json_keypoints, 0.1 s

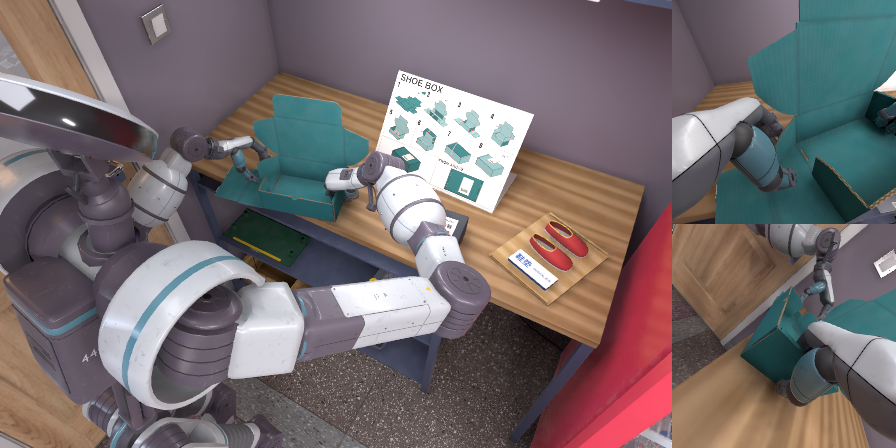R 691 43 883, 26 22 -94, -30 94 14, 5, tips 21 44 152, 29 69 153, 6 70 153. L 619 313 909, 16 -44 -88, -97 -22 -7, 52, tips 21 -23 153, 30 -95 155, 6 -93 154. Base. Camera -82 -587 1953, 49 42 -77, 60 -80 -6
{"right": {"points": [659.8, 17.1, 995.6, 694.3, 31.6, 880.9, 686.9, 54.9, 884.3], "thumb": [20.9, 44.2, 152.1], "index": [28.6, 68.7, 152.6], "middle": [5.6, 69.9, 153.2]}, "left": {"points": [599.4, 365.3, 1015.5, 584.3, 305.0, 906.7, 654.0, 320.4, 912.1], "thumb": [21.1, -22.5, 153.2], "index": [29.6, -95.4, 154.6], "middle": [5.6, -93.4, 154.3]}, "base": [0.0, 0.0, 0.000]}

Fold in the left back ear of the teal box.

{"right": {"points": [661.0, 18.0, 983.1, 695.0, 33.0, 868.5, 688.9, 51.9, 870.9], "thumb": [23.9, 67.5, 143.2], "index": [29.2, 56.7, 148.1], "middle": [6.2, 64.5, 150.9]}, "left": {"points": [592.3, 338.8, 1013.3, 578.3, 278.7, 904.5, 647.1, 293.8, 910.2], "thumb": [21.3, -21.9, 153.2], "index": [29.8, -92.8, 154.4], "middle": [5.7, -92.9, 154.2]}, "base": [-0.1, 0.0, 0.000]}
